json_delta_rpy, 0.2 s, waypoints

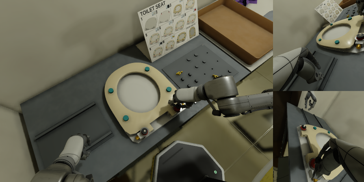R 395 -59 62, 1 2 -100, 72 70 2, 11, tips 17 31 121, 18 69 123, 7 49 68, -11 47 60. L 463 384 105, 0 0 -100, -87 50 0, 5, tips 16 -35 135, 17 -65 135, 7 -47 81, -11 -43 71. Base. Camera 295 226 711, 40 -22 -89, -56 -83 -4

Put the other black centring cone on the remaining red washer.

{"right": {"position": {"x": -0.5, "y": -0.1, "z": -0.1}, "grip": 0.00, "thumb": {"thumb_x": -0.1, "thumb_y": 8.8, "thumb_z": -1.5}, "index": {"index_x": 1.8, "index_y": -8.6, "index_z": -3.3}, "middle": {"middle_x": 0.0, "middle_y": -0.4, "middle_z": 0.2}, "ring": {"ring_x": 0.0, "ring_y": -0.4, "ring_z": 0.3}}, "left": {"position": {"x": -0.1, "y": -0.1, "z": 0.2}, "rotation": {"roll": 0.1, "pitch": 0.0, "yaw": 0.0}, "thumb": {"thumb_x": 0.3, "thumb_y": -0.1, "thumb_z": 0.0}, "index": {"index_x": -0.2, "index_y": -0.4, "index_z": 0.0}, "middle": {"middle_x": 0.0, "middle_y": 0.1, "middle_z": 0.2}, "ring": {"ring_x": 0.0, "ring_y": 0.0, "ring_z": 0.3}}}
